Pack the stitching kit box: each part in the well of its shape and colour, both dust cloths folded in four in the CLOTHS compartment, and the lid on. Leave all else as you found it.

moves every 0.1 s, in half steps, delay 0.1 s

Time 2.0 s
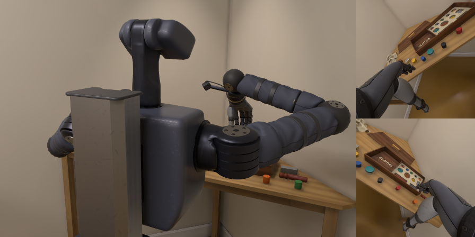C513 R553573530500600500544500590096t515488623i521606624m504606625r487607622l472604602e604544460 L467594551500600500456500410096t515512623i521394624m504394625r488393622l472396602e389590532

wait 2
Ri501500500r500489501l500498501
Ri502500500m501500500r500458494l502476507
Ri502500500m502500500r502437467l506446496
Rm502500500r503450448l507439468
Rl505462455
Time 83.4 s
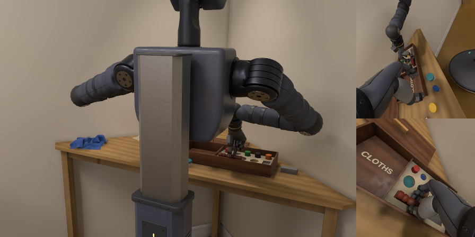C513 R560619585487596475543528586016t516531624i524562625m506562626r490542556l478542551e616563520 L494585593500600500404500528046t515484624i523423626m506423625r490460566l479461560e399550576

R500508500
R500508500
R500506500
hold
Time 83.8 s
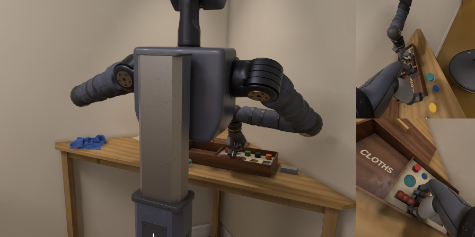C513 R561621585487596475543528586016t516531624i524562625m506562626r490542556l478542551e616564520 L494585593500600500404500528046t515484624i523423626m506423625r490460566l479461560e399550576

hold
R500500500t501514496i499492497m500491496r500501500
Rt500505499i500497499m500497499
Rt500499500i500501500m500501500r500499500
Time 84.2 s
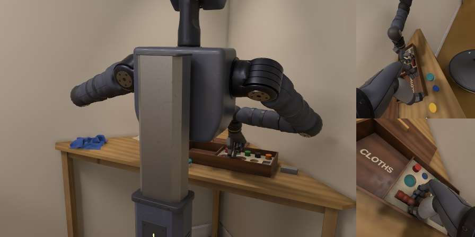C513 R561622585487596475543528586017t515530624i524562625m507562626r490543556l478542551e616564520 L494585593500600500404500528046t515484624i523423626m506423625r490460566l479461560e399550576

Rt500498500i500503500m500502500r500499500
Rt500498500i500504500m500503500
Rt500497500i500504500m500504500
Rt500498500
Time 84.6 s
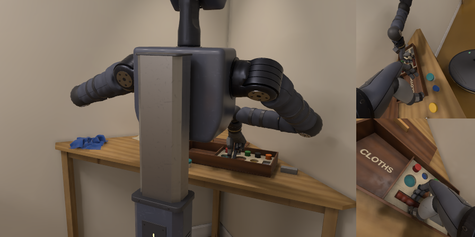C513 R561621585487596475543528586023t515527625i524565625m507565626r490542556l478542551e616564520 L494585593500600500404500528046t515484624i523423626m506423625r490460566l479461560e399550576

Rt500499500i500503501
hold
hold
Ri500503500
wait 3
R500494500
R500484500m499500500
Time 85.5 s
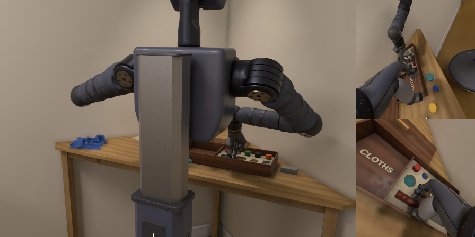C513 R561621585487596475543528586027t515526625i524568625m506567626r490542556l478542551e616564520 L494585593500600500404500528046t515484624i523423626m506423625r490460566l479461560e399550576

R500468500m500501500r500499502l500499501
R501456498i500499500r500497503l500500503
R504450498r500499506l500499504
R507450497t500499500i500501500m500501500
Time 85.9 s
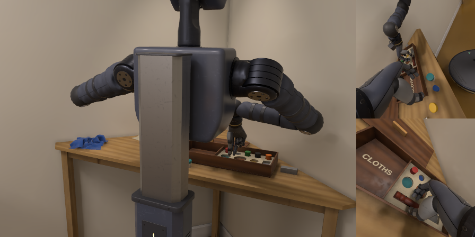C513 R561612585487596476543527586027t515526625i524568625m506568626r491539560l478541554e617561521 L494585593500600500404500528046t515484624i523423626m506423625r490460566l479461560e399550576

R515462496500510497500i500501500r500500503l501497504
R523476495501520496500t500497500i500503500m500503500r500500502l501498503
R530488492501524496500i500502500r500500502l501499503e510490493
R534494490501526496500t500497500i500503500m500503500r500500502
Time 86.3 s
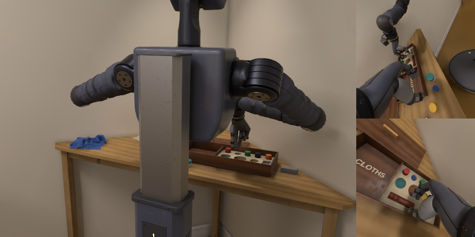C513 R566606584487597478554526580032t515524625i524570625m506570626r491540564l479539558e619559520 L494584593500600500404500528046t515484624i523423626m506423625r490460566l479461560e399550576

R537498490502526494500t500497500r500500502
R537498490502526494500t500497500i500503500m500503500l500500501
R536498491501526496500t500497500
R536498491501526496500t500497500i500503500m500503500
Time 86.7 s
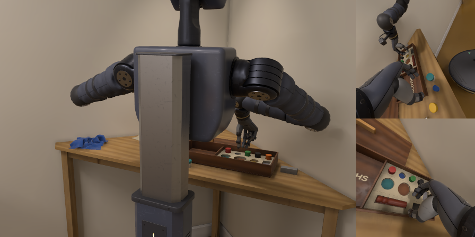C513 R574606581486597482570523568038t515520625i524574625m506573626r491540566l479539559e621559517 L494585593500600500404500528046t515484624i523423626m506423625r490460566l479461560e399550576

R536498491502526494500t500497500m500502499
R536498491502526494500t500497500i500503500m500503499
R536496491501526496500t500497500m500503500
R537496490501526496500t500497500i500503500m500503500
